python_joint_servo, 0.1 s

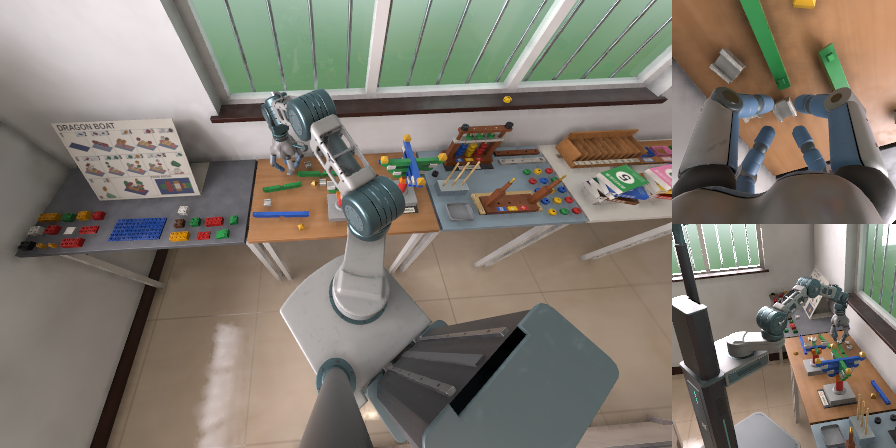R joints 46 -45 61 63 0 55 -78, 680 -125 786, 0 0 -100, 21 98 0, 41, tips 0 -31 157, 30 0 158, 0 30 158, -31 0 158. Torso joints 575. Base. Head -36 61. Camera -7 124 1529, 39 -29 -88, -59 -80 0
arm.servo_j([0.796, -0.784, 1.071, 1.106, 0.002, 0.960, -1.368])
arm.gripper.move(0.041)
arm.move_thumb(0.000, -0.031, 0.157)
arm.move_index(0.030, 0.000, 0.158)
arm.move_middle(0.000, 0.030, 0.158)
arm.move_ring(-0.031, 0.000, 0.158)
torso.move(0.575)
base.move(0.000, 0.000, 0.000)
head.move(-0.636, 1.066)

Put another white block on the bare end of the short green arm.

arm.servo_j([0.794, -0.781, 1.085, 1.104, 0.002, 0.949, -1.369])
arm.move_middle(0.000, 0.030, 0.157)
arm.move_ring(-0.030, 0.000, 0.157)
